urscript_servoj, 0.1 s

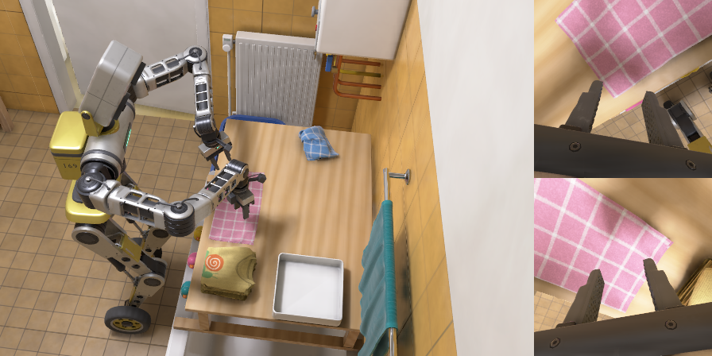R joints 96 25 -105 88 -89 80 25, 494 -108 917, 7 -7 -100, 61 -79 10, 46. L joints 97 37 -104 120 -106 77 31, 412 109 919, 27 0 -96, -78 -58 -22, 46. Torso joints 402. Base. Camera 545 -1208 2484, 2 62 -78, 100 2 4
servoj([1.6823, 0.4397, -1.8291, 1.5333, -1.5558, 1.3952, 0.4323]) # right
rq_move(148) # right
servoj([1.6853, 0.6446, -1.8238, 2.0893, -1.8578, 1.3359, 0.5452]) # left
rq_move(148) # left
set_torso([0.402])
set_base([0.000, 0.000, 0.0000])

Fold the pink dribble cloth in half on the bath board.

servoj([1.6503, 0.3759, -1.8062, 1.3838, -1.4954, 1.4134, 0.4789]) # right
servoj([1.6693, 0.6123, -1.8115, 2.0569, -1.8456, 1.3367, 0.6614]) # left
set_base([0.000, 0.000, -0.0003])
